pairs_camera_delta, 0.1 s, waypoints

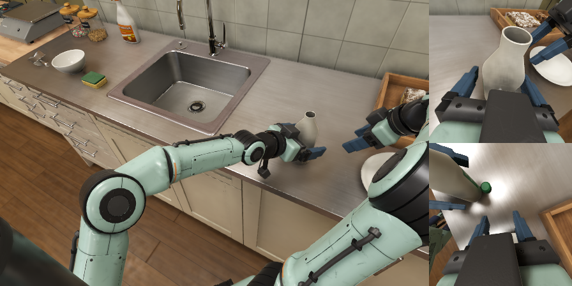R 377 -7 663, -26 30 92, 73 -56 39, 54. L 256 -10 692, 82 -9 57, 49 63 -60, 94. Camera 621, -10 -64 -76

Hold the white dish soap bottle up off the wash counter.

R: position x=+1 y=+1 z=-1 rotation rx=-0.3 ry=+0.1 rz=+0.1 | L: position x=+9 y=-5 z=+4 rotation rx=-0.2 ry=-0.5 rz=-0.4
